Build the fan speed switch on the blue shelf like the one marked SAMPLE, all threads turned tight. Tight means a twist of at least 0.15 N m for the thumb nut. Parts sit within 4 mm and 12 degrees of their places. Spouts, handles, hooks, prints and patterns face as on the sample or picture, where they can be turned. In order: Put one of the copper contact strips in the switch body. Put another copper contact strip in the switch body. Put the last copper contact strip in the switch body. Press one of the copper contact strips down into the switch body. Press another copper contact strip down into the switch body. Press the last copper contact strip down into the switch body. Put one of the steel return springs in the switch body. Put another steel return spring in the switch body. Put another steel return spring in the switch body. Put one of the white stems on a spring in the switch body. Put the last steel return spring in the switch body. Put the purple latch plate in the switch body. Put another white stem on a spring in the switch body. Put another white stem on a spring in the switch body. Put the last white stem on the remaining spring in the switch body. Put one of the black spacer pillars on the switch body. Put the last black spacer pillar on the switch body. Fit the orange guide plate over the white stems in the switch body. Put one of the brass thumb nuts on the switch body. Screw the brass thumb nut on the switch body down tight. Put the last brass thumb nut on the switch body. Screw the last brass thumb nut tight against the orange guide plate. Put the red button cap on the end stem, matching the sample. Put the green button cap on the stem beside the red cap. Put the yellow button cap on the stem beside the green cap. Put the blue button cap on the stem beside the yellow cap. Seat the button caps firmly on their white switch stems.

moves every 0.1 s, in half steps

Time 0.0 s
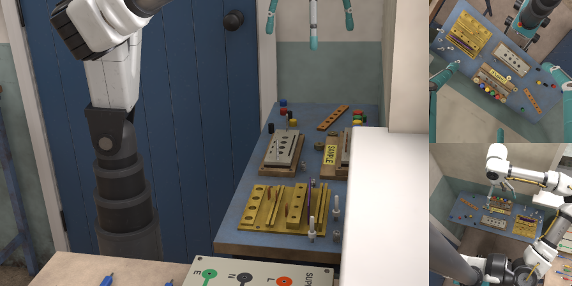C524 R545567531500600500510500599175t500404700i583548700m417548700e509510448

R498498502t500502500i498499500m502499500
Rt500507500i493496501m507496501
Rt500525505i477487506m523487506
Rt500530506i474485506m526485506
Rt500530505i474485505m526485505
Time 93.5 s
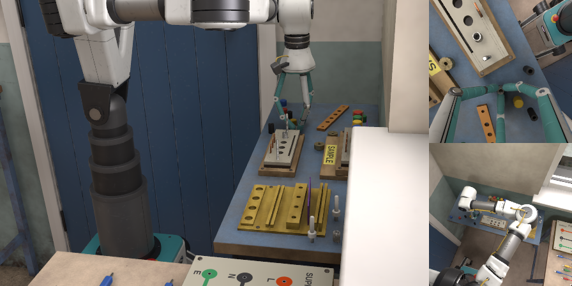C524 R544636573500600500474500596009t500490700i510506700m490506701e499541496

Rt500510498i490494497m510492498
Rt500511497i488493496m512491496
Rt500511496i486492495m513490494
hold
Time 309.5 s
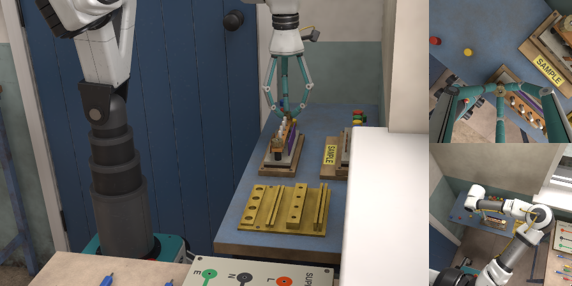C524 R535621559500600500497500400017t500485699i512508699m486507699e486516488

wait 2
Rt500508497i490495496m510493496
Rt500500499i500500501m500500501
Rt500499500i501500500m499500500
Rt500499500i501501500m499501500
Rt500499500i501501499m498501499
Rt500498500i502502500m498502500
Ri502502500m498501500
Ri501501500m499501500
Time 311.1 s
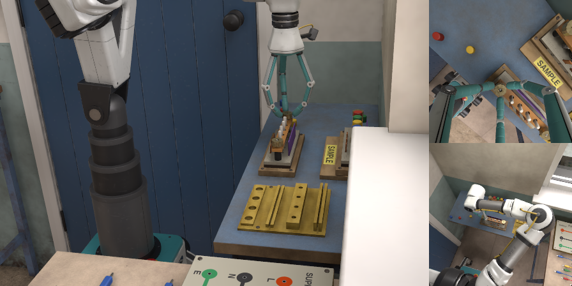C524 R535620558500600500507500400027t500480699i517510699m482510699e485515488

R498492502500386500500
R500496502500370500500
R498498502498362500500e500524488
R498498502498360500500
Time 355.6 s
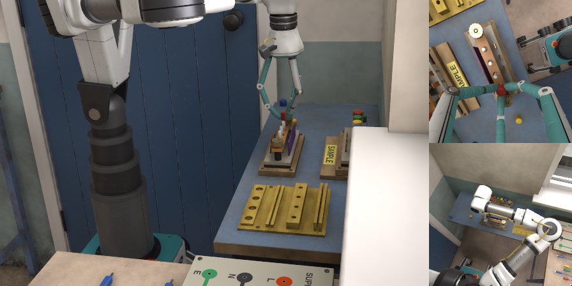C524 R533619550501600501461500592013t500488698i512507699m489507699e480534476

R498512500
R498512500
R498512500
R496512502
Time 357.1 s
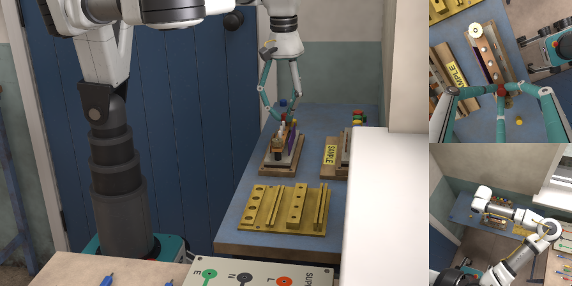C524 R533620550500600501461500592013t500489698i512507699m490507699e480535476

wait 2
R496510502t500512496i480490492m518489492
R498506502t500504499i493497498m506496498
R498504502t500499500i501500500m499500500
R498502502t500499500i501501500m499501500
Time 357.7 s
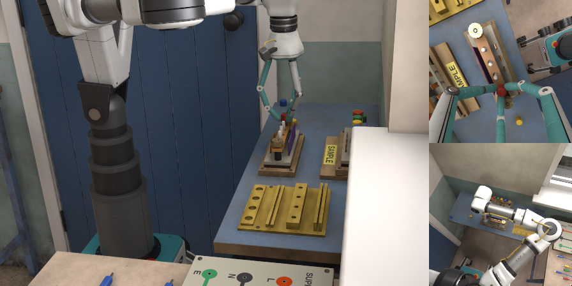C524 R533620550500600501461499592015t500488698i513507699m489507699e480535476

R496500504t500498500i501501500m499501500
R496498504t500498500i502501500m499501500
Rt500496500i503502500m497502500
Rt500497500m498501500
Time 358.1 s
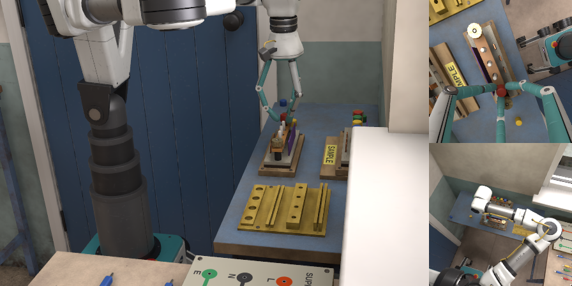C524 R533620550500600501461499592020t500485698i516509699m487509699e480535476

Rm497501500
Rt500498501m497501500
Rt500498501
Rt500498501
R500496502
R500482502
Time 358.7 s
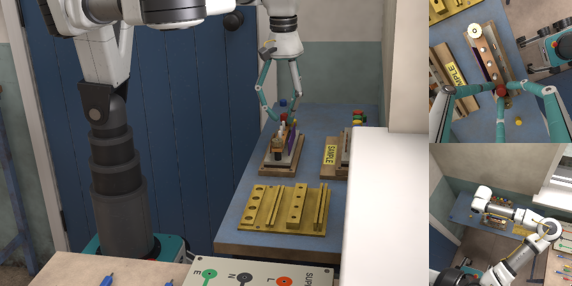C524 R533620550500600501461499592027t500481699i517510699m483510699e480535476

R502466504t500499500
R510458510498502500500e504474508
R522460519
R545478535498504498500
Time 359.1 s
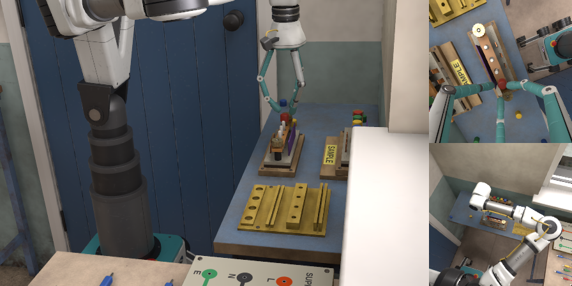C524 R535615551500600500462500592028t500480699i517510699m483510699e481531478

R569498550498504494500
R590516564498506492500
R604526573498508490500
R612530579498508490500e576520590
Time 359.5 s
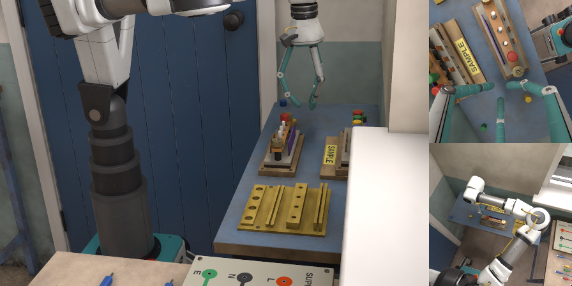C524 R550617561504600499465502594028t500480699i517510699m483510699e491532487

R614532581498508490500e573518598
R616530583498508490500
R614532581498510490500
R612532579498510488500
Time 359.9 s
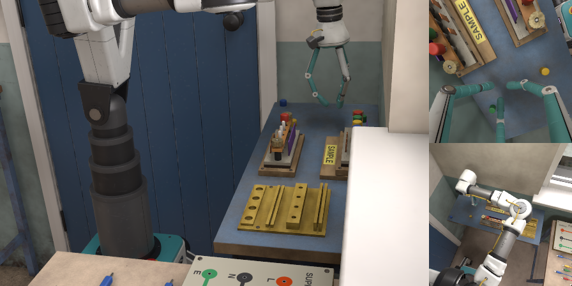C524 R569622573508600498470504595028t500480699i517510699m483510699e503535504

R608530575498508488500
R592530566498506490500
R575530552498504492500
R549534533498504494500
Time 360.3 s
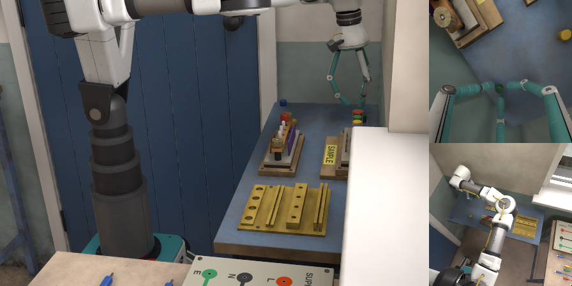C524 R584627583512599496473507596028t500480699i517510699m483510699e510541520

R528536517
R512528506
hold
hold
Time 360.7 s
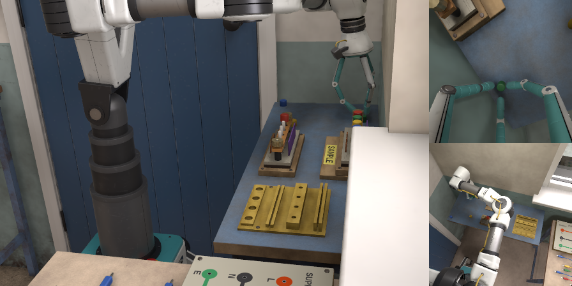C524 R586631584513599496474507596028t500480699i517510699m483510699e511544524

R498500502
hold
hold
R498508502e500502502
R500518502e502508506
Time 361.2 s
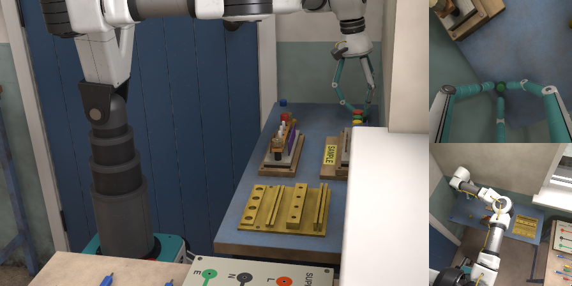C524 R586632584513599496474507596028t500480699i517510699m483510699e511544524

R502526502e502514508
R502526502e502520506
R502520502e502514506
R500510502
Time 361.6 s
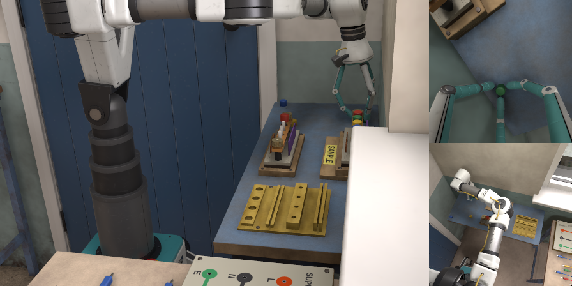C524 R587636584513599496474507596028t500480699i517510699m483510699e512546525

hold
hold
Rt500507500i494497500m506496500
hold
hold
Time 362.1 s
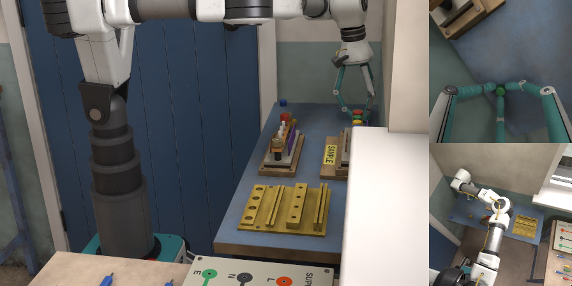C524 R587637584513599496474507596018t500485699i513508699m486508699e512546525

Rt500502500i498498500
Rt500504500i496497500m504498500
Rt500505500i495496500m506497500
Rt500506500i493496500m507496500
Rt500506499i493495499m508496499
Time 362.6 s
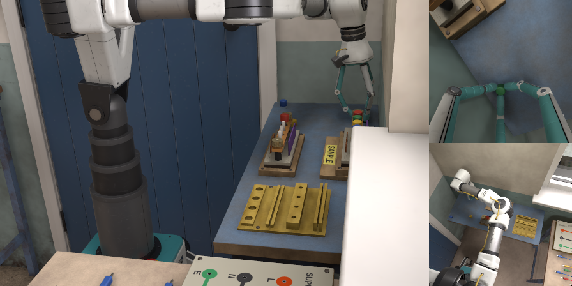C524 R587636584513599496474507596016t500486701i513507701m487507701e512546525

Rt500507497i492495497m508495497
Rt500506497i493496497
hold
hold
hold
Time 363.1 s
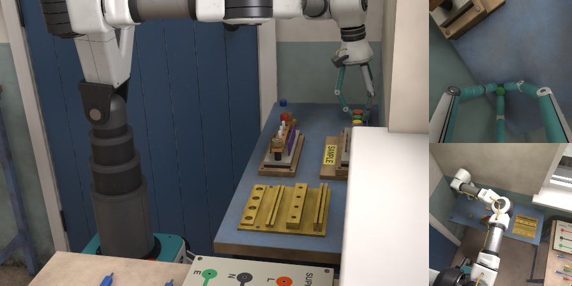C524 R587637584513599496474507596015t500486700i512507701m488507701e512546525

R494482500
R484466496500502500500
R464452481500508500500
R441448462500514500500
